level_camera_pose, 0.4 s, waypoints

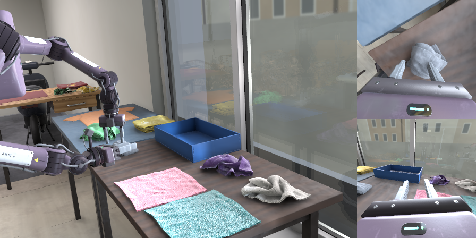R -209 398 1227, 78 0 63, 62 -14 -77, 42. L -336 483 1583, -1 100 0, 100 1 -7, 59. Base. Camera 544, -2 25 97, 100 8 0
R448600557578500563562486423042 L416621646499600500600501493059 B500500500

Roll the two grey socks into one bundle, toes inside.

L416627646500600500600500493059
